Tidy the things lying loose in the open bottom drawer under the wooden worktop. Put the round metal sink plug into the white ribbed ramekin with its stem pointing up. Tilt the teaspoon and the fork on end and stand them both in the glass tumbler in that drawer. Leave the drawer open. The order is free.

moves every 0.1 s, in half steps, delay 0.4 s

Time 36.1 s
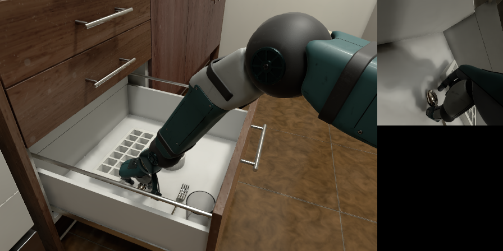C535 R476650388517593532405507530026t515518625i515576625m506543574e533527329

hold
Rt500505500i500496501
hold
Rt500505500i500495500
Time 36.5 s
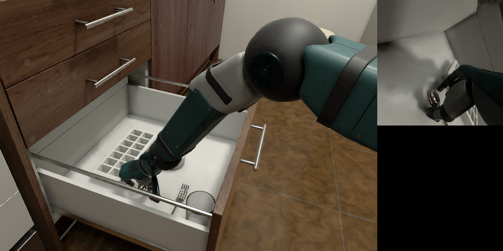C535 R476651388516593532405506530026t515518625i515575625m506543574e533528329

R503504501t500505500i501492500
Rt500505500i501492500
Rt500505500
Rt500505499i501492499
Rt500505500i501491499
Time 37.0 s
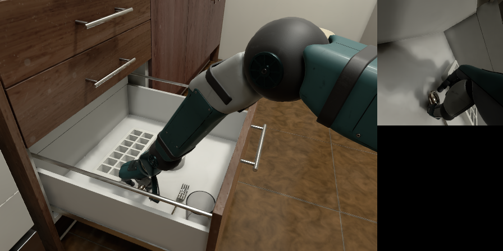C535 R475651388516593532405506530020t515523625i515573626m506543574e533528329

Rt500505500
Ri500494500
Rt499505500i500494500
Rt500505500i501494500
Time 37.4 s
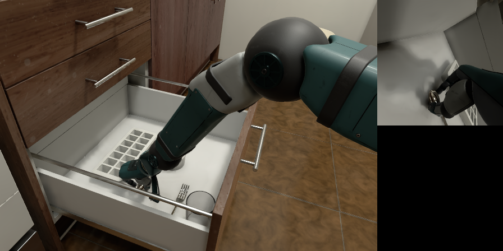C535 R476651388516593532405506530011t515528624i515566626m506543574e533528329

Rt500505500i501493500
Ri501493500
Rt500504499i501495498
Rt501510497i502490496m500500498
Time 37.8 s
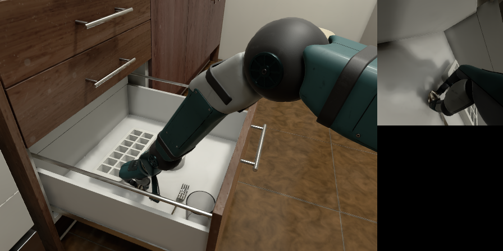C535 R476651388516593532405506530003t515533625i516559626m506543574e533528329

Rm500500497
Rt501511497i501493497m500500497
Rt501512497i501493498m500500497
Rt501514496i501492497m500500497
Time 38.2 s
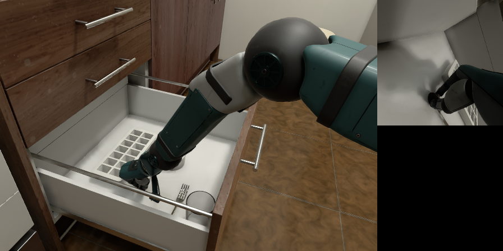C535 R476651388516593532405506530000t515536625i517552626m506543574e533528329

hold
Rt501514495i501489496m500500497
hold
Rt501515495i502490496m500500497
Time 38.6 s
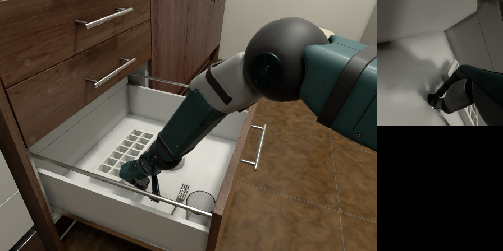C535 R476651388516593532405506530000t515536625i517550625m506543570e533528329

hold
Rm500500497
hold
hold
